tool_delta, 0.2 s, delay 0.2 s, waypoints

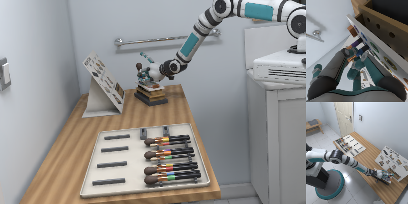R -98 449 2201, -74 27 62, -64 3 -77, 17, tips 0 -10 149, -20 7 93, 10 17 150, -11 16 150, -110 -36 130. Base. Camera 571, -3 26 97, 100 10 0

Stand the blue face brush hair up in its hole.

R504500501500504500485t500508496i500500500m499495498r501495498l499499499 B501500500
